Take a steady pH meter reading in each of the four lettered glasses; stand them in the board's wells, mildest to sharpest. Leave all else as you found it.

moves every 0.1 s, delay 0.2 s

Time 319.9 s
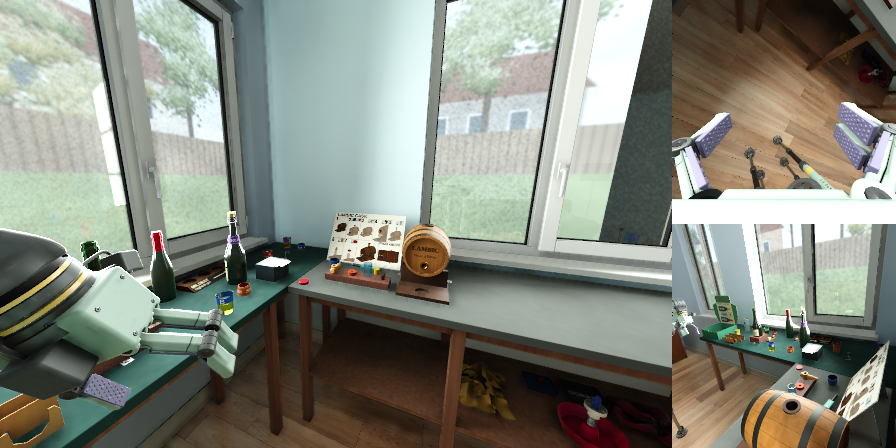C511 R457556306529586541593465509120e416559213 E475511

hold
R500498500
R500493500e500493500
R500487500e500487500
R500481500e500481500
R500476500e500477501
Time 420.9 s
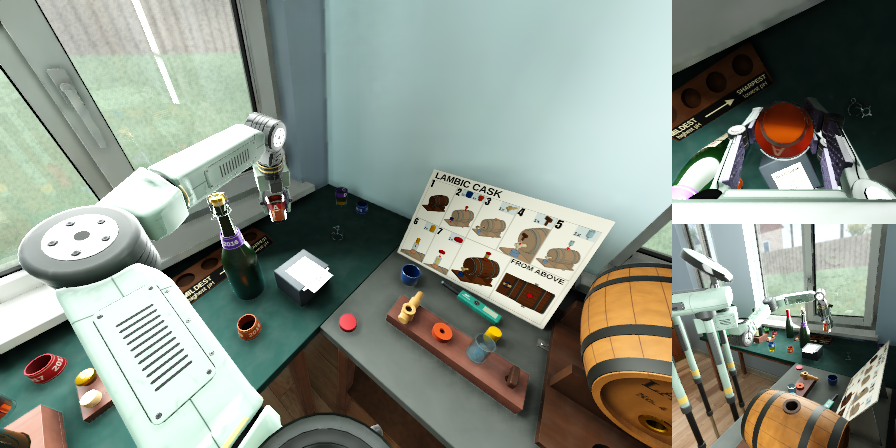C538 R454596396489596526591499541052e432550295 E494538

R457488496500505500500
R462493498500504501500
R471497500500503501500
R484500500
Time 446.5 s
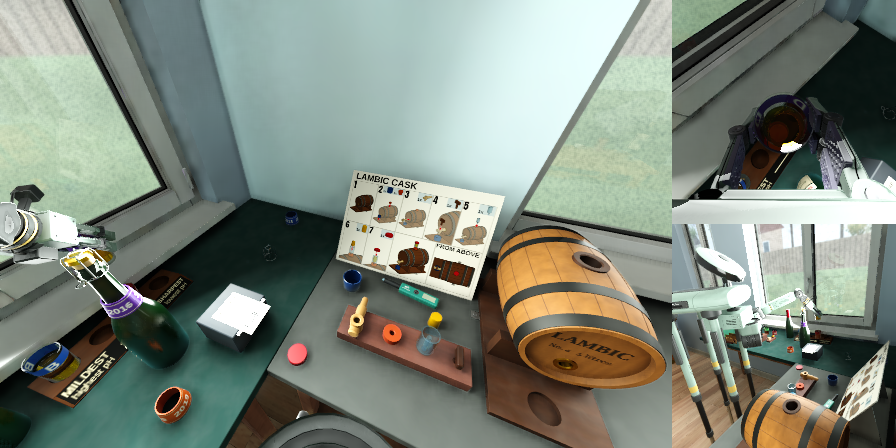C538 R368586339477576560593500536051e414570223 E494538

R500500500
hold
R500500499
R496506494500501500500
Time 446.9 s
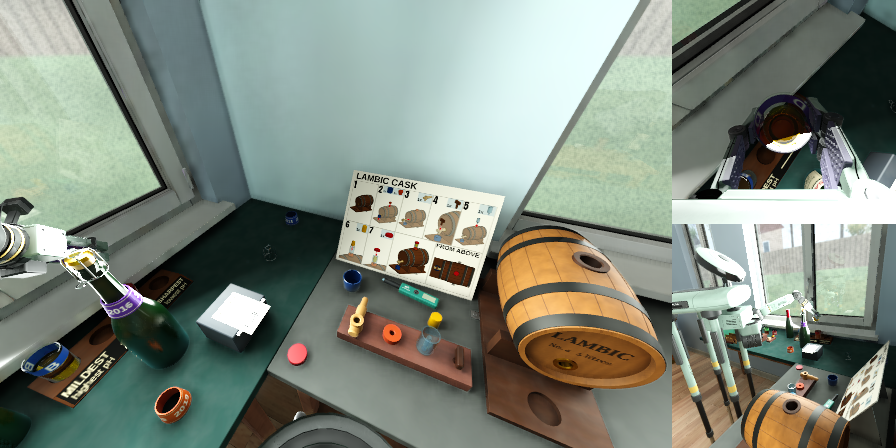C538 R366589336477577560593500536051e414572221 E494538

R493513487
R490520481500501500500
R489526478500501500500
R490533478
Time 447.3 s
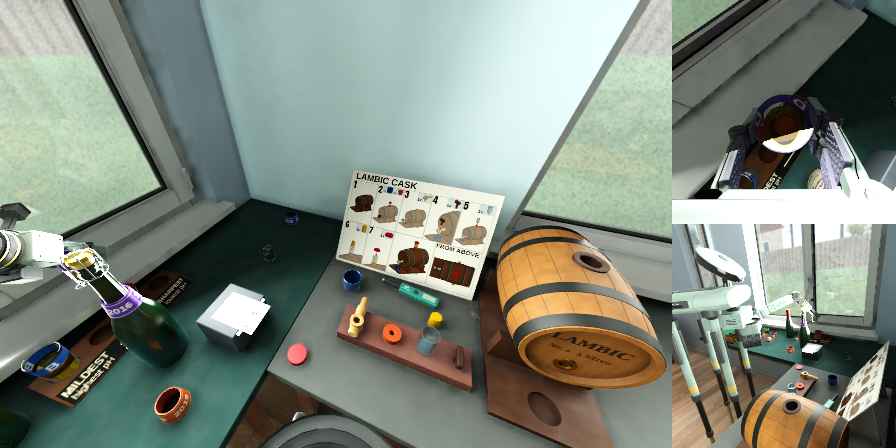C538 R364592333478577560594500535051e414574219 E494538

R491540477
R494542481
R497539486
R498537492
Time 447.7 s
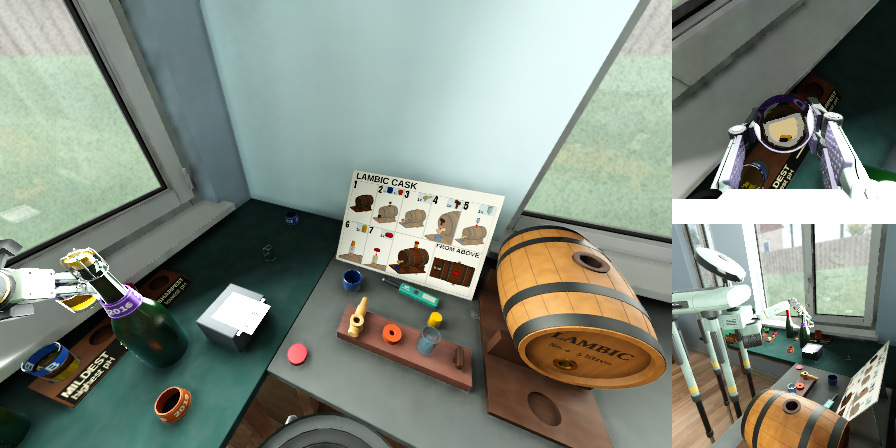C538 R360608323478577560594500534051e418585209 E494538

R499533496
R500528499
R501523500
R501517500
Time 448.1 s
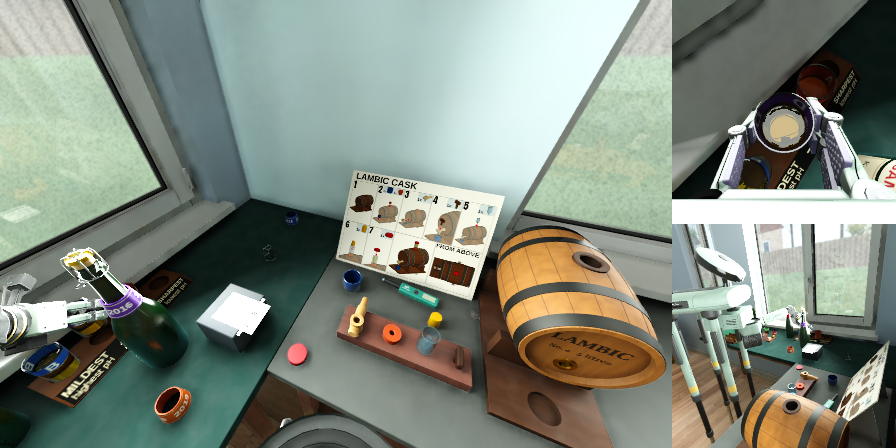C538 R359621320478577560594500534051e419592207 E494538

R500513500
R499507500
R500502500
hold
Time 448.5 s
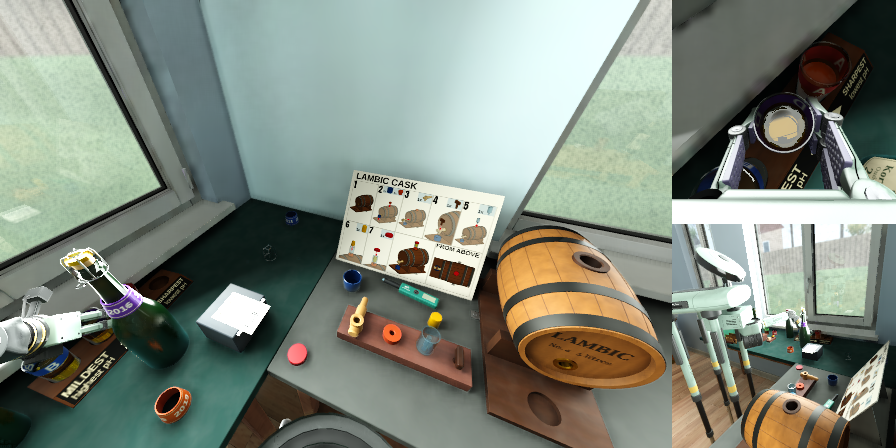C538 R359630320478577560594500534051e420596207 E494538

hold
R500500500500500500512
hold
hold
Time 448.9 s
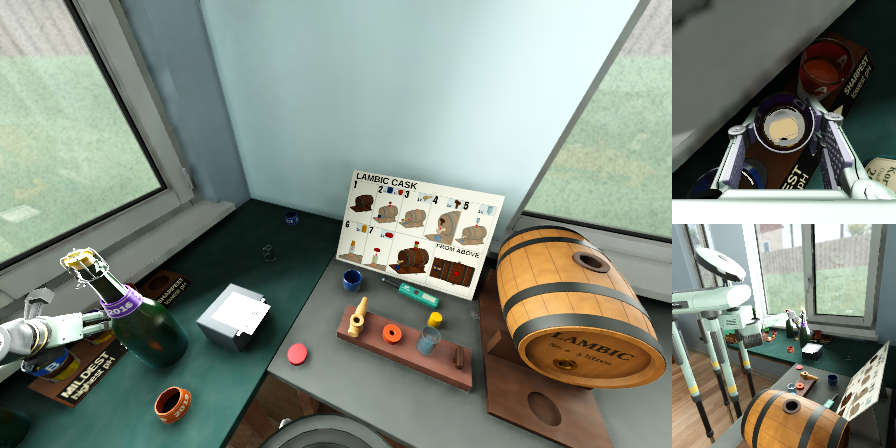C538 R359630320478577560594500534051e420596207 E494538

hold
R500498499
R502489496
R504477492500500500510
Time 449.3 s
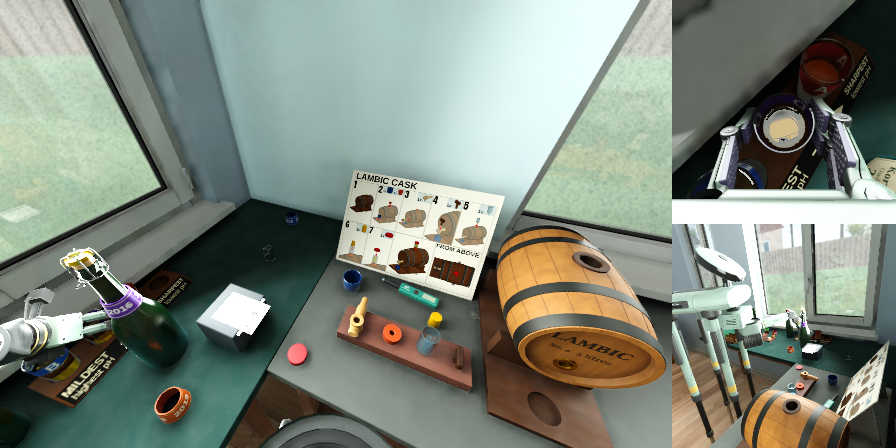C538 R359630320478577560594500534064e420596207 E494538

R505464488
R506457487e503482490
R508453486e502479492
R509451487e502477493
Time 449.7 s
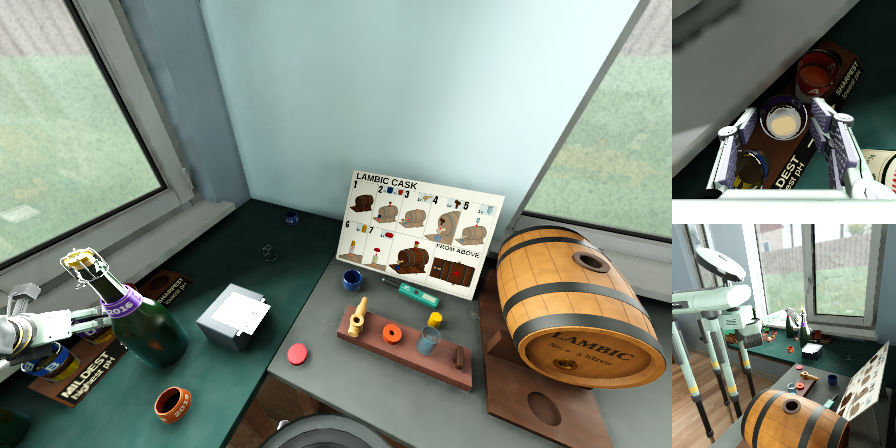C538 R360621317478577560594500534069e421592204 E494538

R510449489
R511448491
R511449493
R511448496
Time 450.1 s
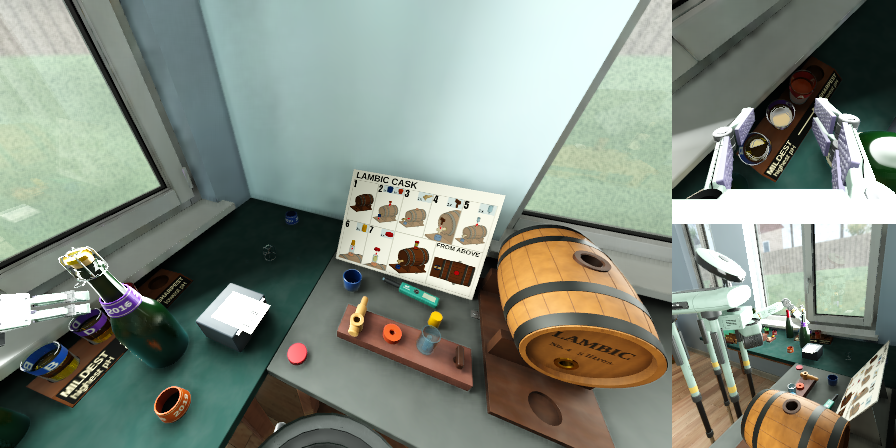C538 R364600311478577560594500534074e422582201 E494538

R509450498
R508448499
R506451500
R505454501
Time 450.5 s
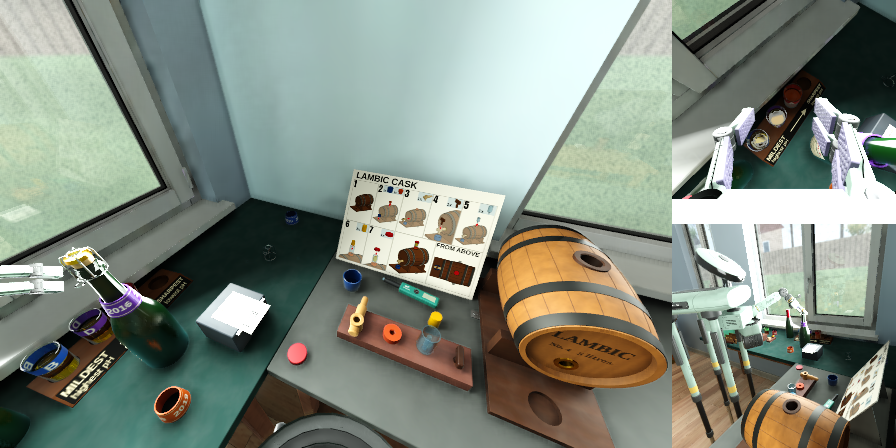C538 R369575309478577560594500534074e422567202 E494538

R502462501
R500471499
R500483500
hold
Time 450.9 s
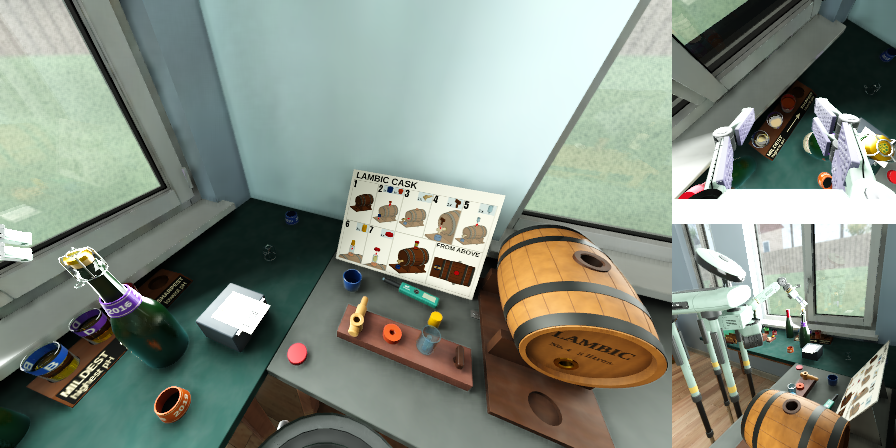C538 R371558309478577560594500534074e423558206 E494538

hold
hold
hold
hold
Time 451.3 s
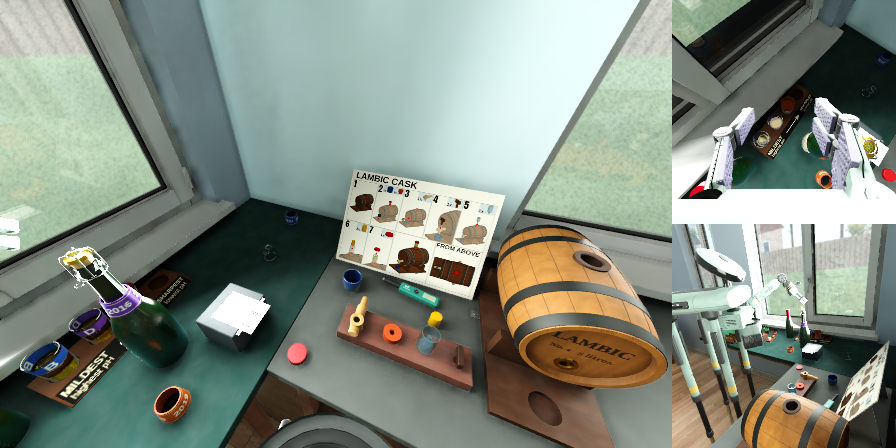C538 R371555309478577560594500534074e423557207 E494538

R499501499
hold
hold
hold
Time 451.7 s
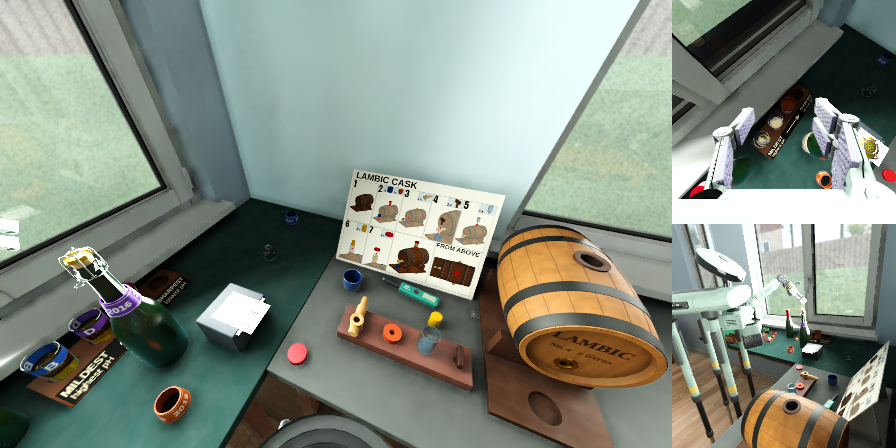C538 R371555309478577560594500534074e423557206 E494538

B500500501
B499503507
B496507518
B493513531
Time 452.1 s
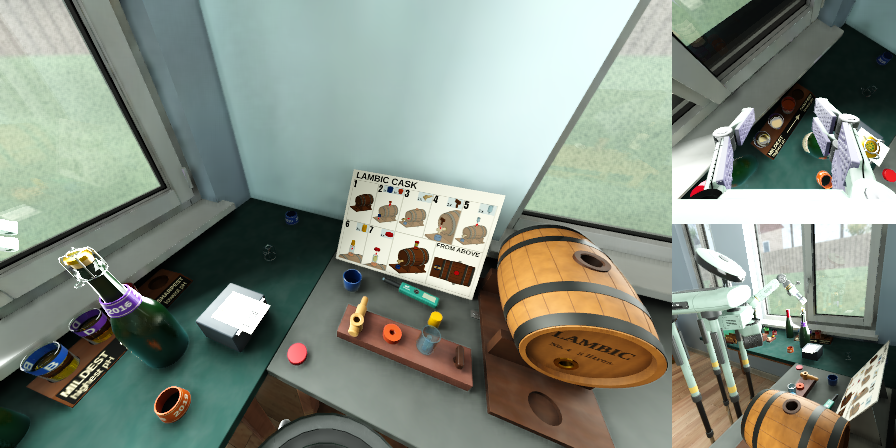C538 R371555309478577560594500534074e423557206 E494538

B491518543
B489523554
B487526562
B484528570
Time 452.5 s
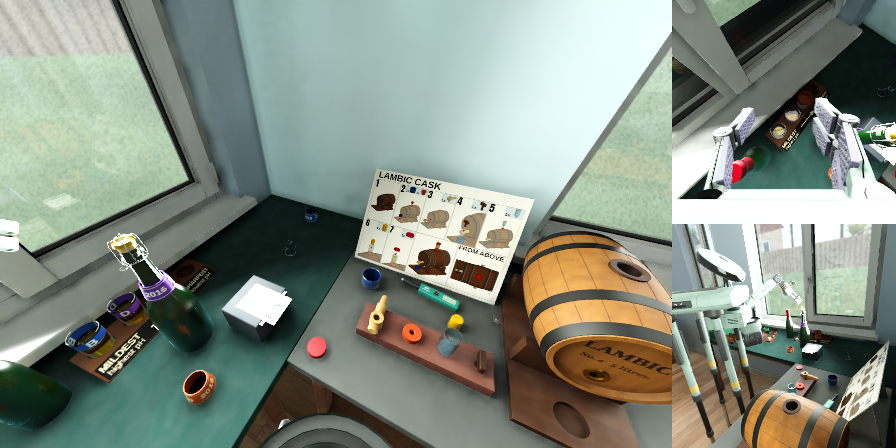C538 R371555309478577560594500534074e422557206 E494538

B484529573
B483531576
B483531576
B484529571
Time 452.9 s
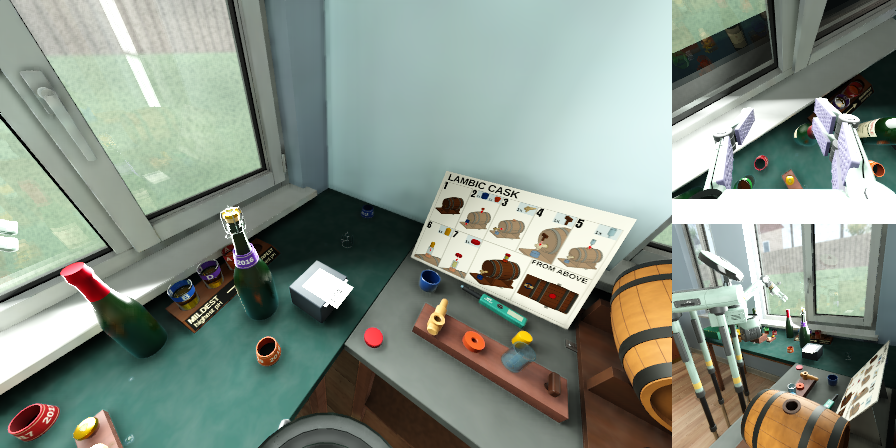C538 R371555309478577560594500534074e420557203 E494538

B486527566
B487525560
B489520550
B492516539
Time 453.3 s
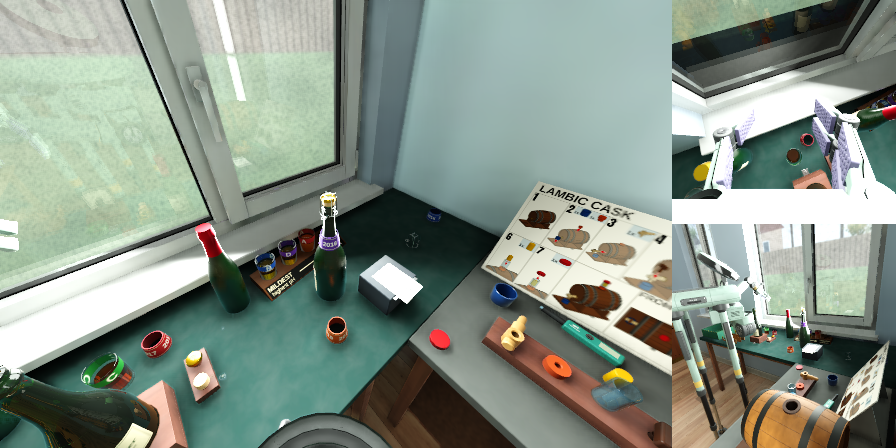C538 R371555309478577560594500534074e422557206 E494538

B495511527
B497506514
hold
hold
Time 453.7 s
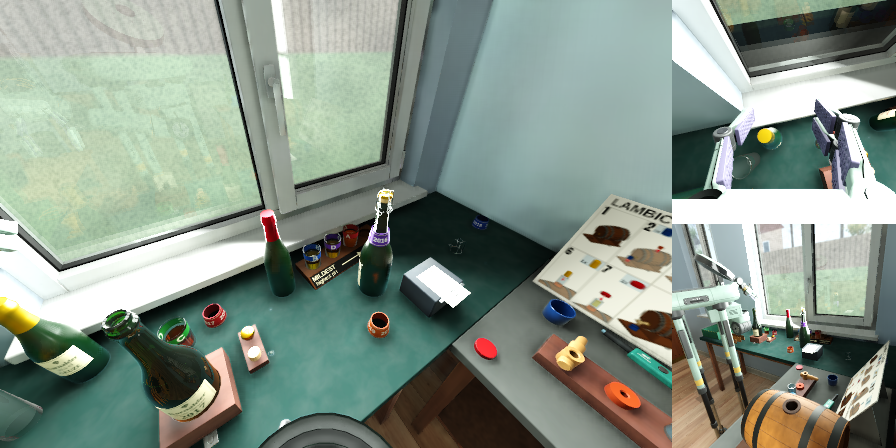C538 R371555309479577561594500534074e423557207 E494538

hold
hold
hold
hold
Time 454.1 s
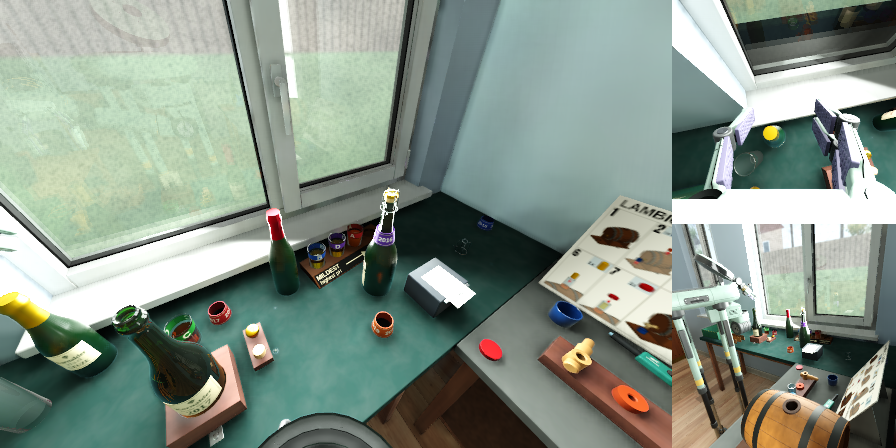C538 R371555309478577560594500534074e423557206 E494538

R501501501
R508506503498503499500
R516512505496507499500
R524523507494511499500
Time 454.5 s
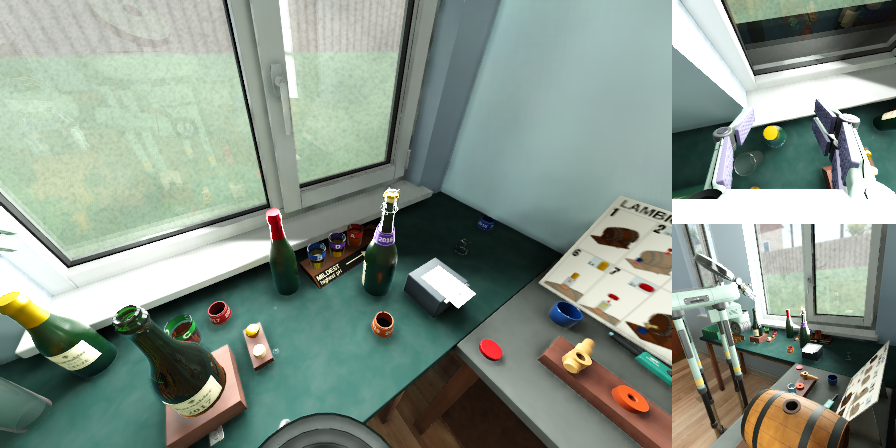C538 R371555309478577560594500534074e423557206 E494538

R528532507493514498500
R529538505493515498500
R529541502492516499500
R528543498491516499500
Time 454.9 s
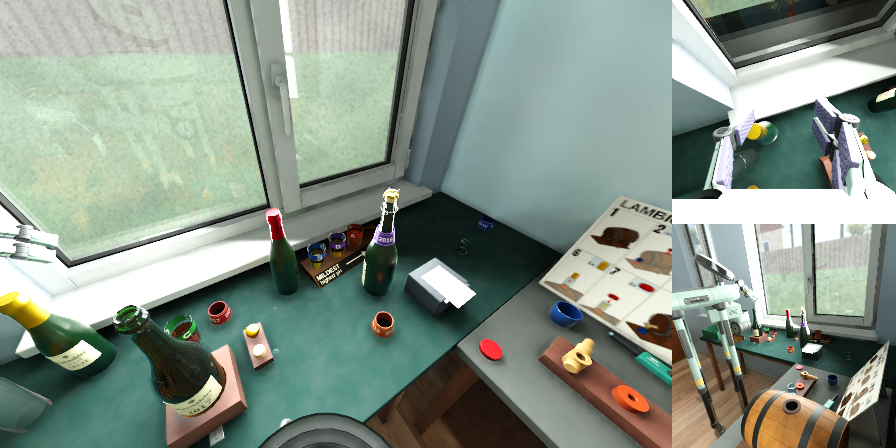C538 R380564312488582557598500520074e421560207 E494538

R527543495492515499500
R526543492492515500500
R525543490492516501500
R524543490491516501500
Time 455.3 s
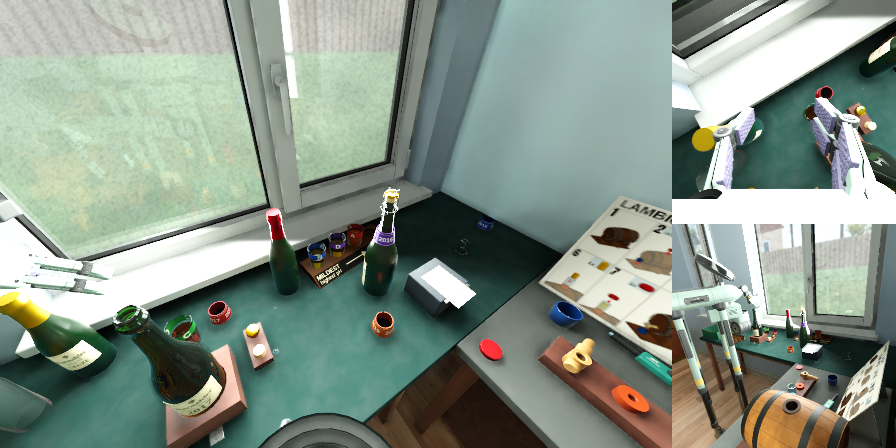C538 R392582311501588548600500497074e420568206 E494538

R523543493491515501500
R521541498492514501500
R517538502493513502500
R513533506494512502500
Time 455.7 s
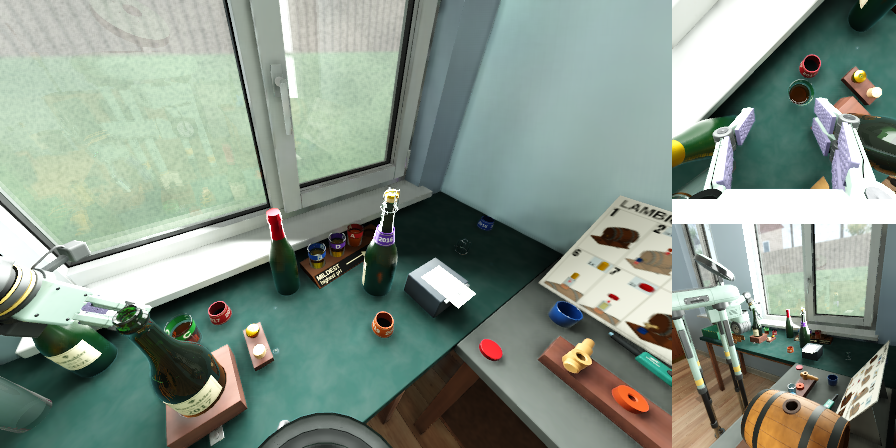C538 R403603307509594534596500473074e420576205 E494538

R508524507496509502500
R504514504
hold
R500500500500500500500
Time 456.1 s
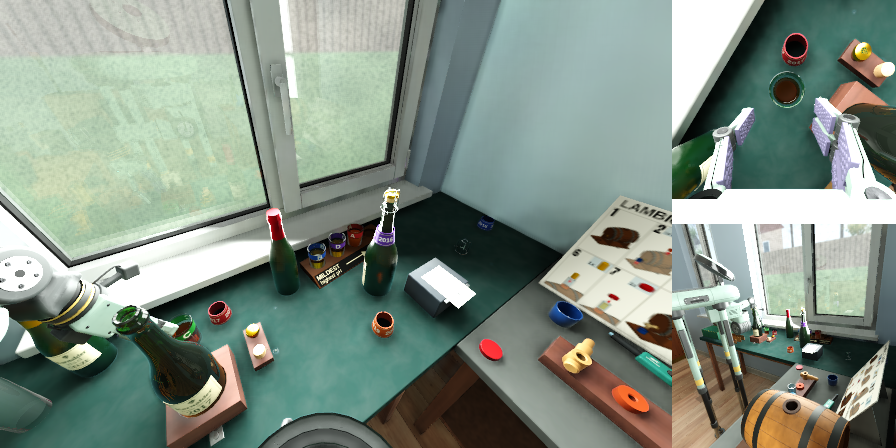C538 R408615310511596525591500458074e418579208 E494538

hold
R501501501
R503511505
R506522509
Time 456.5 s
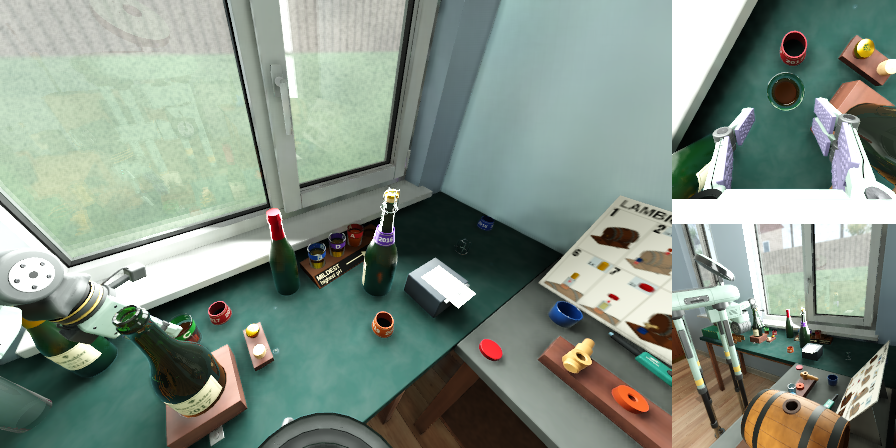C538 R408616310511596525591501458074e418579208 E494538

R508530513
R508533515
R507529513
R505522509
